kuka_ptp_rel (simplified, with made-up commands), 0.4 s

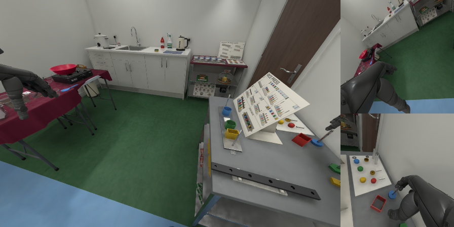R joints 122 82 -112 51 -106 60 -135, 435 -799 164, 18 7 -98, 36 -93 0, 63, tips 15 8 124, 24 86 125, 6 86 125, -10 40 66, -21 40 59. L joints 97 67 -49 103 78 -100 30, 472 368 325, 0 0 -100, -100 0 0, 96, tips 15 12 123, 21 -106 124, 4 -106 125, -13 -107 122, -28 -104 102. Torso joints 227. Base. Head -6 33. Camera 133 -10 527, 78 -8 -62, -10 -100 1

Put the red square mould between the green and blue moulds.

R: PTP_REL {A1 -8.19, A2 -4.87, A3 -9.59, A4 -4.11, A5 9.59, A6 -12.40, A7 5.26}
R: GRIP(63.4)
L: PTP_REL {A1 -0.05, A2 0.01, A3 -0.01, A4 -0.01, A5 -0.01, A6 0.05, A7 -0.02}
